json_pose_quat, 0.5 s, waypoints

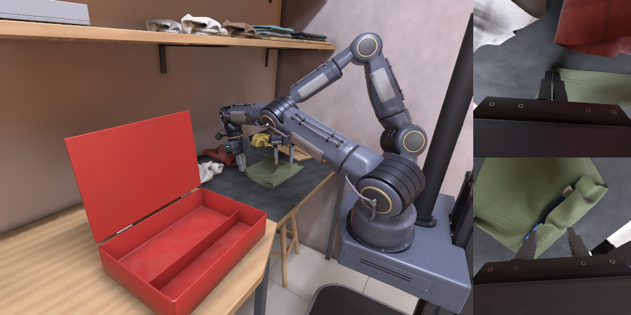R 439 -78 64, -8 1 -100, -75 -66 6, 50. L 582 -1 19, -31 2 -95, -9 -100 1, 3. Base. Camera 57 845 471, 51 -77 -38, -83 -56 2
{"right": {"position": [0.439, -0.078, 0.064], "rotation": [0.013, 0.911, -0.411, -0.040], "gripper": 0.050}, "left": {"position": [0.582, -0.001, 0.019], "rotation": [0.005, -0.987, 0.047, 0.155], "gripper": 0.003}, "base": [0.000, 0.000, 0.000]}

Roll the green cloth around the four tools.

{"right": {"position": [0.435, -0.075, 0.060], "rotation": [0.009, 0.821, -0.570, -0.019], "gripper": 0.058}, "left": {"position": [0.582, -0.001, 0.020]}, "base": [0.000, -0.001, 0.000]}
